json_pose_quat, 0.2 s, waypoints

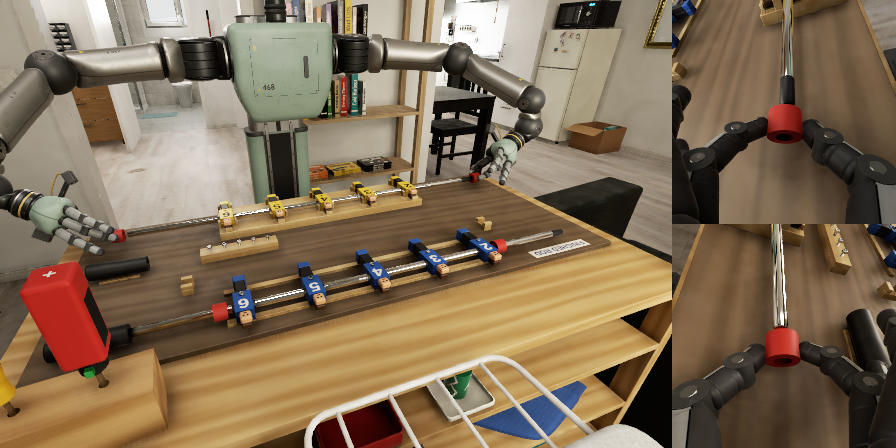R 458 -480 47, 21 84 -50, 93 -1 37, 22, tips 0 -22 144, 23 78 145, 0 18 146, -23 78 145. L 463 476 48, 17 -85 -50, -93 3 -37, 22, tips 0 22 145, 23 -78 145, 0 -18 146, -23 -87 141. Base. Camera 1250 -247 424, -83 29 -47, 34 94 -2
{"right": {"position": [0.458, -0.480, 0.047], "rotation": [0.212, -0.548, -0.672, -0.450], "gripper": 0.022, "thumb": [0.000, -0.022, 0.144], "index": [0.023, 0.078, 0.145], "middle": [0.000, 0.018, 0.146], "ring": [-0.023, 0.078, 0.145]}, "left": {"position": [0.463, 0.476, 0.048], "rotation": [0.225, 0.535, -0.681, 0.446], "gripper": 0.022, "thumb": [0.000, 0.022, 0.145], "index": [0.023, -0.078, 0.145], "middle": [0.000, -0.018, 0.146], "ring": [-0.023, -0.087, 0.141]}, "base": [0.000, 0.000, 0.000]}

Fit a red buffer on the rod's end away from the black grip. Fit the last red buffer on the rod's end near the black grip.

{"right": {"position": [0.458, -0.474, 0.047], "gripper": 0.007, "thumb": [0.000, -0.015, 0.142], "index": [0.023, 0.079, 0.145], "middle": [0.000, 0.005, 0.142], "ring": [-0.023, 0.077, 0.145]}, "left": {"position": [0.462, 0.470, 0.048], "rotation": [0.226, 0.532, -0.682, 0.449], "gripper": 0.008, "thumb": [0.000, 0.012, 0.142], "middle": [0.000, -0.005, 0.141], "ring": [-0.023, -0.089, 0.141]}}
